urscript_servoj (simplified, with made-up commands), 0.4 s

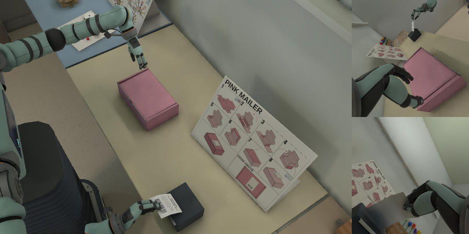R joints 3 82 -44 126 -50 -79 149, 435 -360 153, 91 -8 -40, 40 7 91, 0, tips 13 35 103, 18 43 105, 4 43 105. L joints 55 45 -20 71 118 -104 -21, 580 248 151, 0 -2 -100, -28 96 -2, 43, tips 12 -11 105, 17 -67 105, 4 -68 105. Torso joints 248. Base. Camera 349 -716 1207, 22 51 -83, 92 -38 0
right: servoj([0.0561, 1.4367, -0.7717, 2.2002, -0.8758, -1.3859, 2.6084])
right: rq_move(255)
right: set_thumb([0.013, 0.035, 0.103])
right: set_index([0.018, 0.043, 0.105])
right: set_middle([0.004, 0.043, 0.105])
left: servoj([0.9649, 0.7846, -0.3424, 1.2318, 2.0535, -1.8149, -0.3634])
left: rq_move(118)
left: set_thumb([0.012, -0.011, 0.105])
left: set_index([0.017, -0.067, 0.105])
left: set_middle([0.004, -0.068, 0.105])
set_torso([0.248])
set_base([0.000, 0.000, 0.0000])

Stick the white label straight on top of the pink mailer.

right: servoj([0.2730, 1.2220, -0.8332, 2.2255, -0.7714, -1.3523, 2.2987])
right: set_thumb([0.015, 0.050, 0.096])
right: set_index([0.017, 0.032, 0.099])
right: set_middle([0.004, 0.038, 0.102])
left: servoj([0.9633, 0.7831, -0.3424, 1.2302, 2.0515, -1.8135, -0.3663])
left: rq_move(116)
left: set_middle([0.004, -0.067, 0.104])
set_torso([0.249])
set_base([0.000, 0.000, -0.0001])
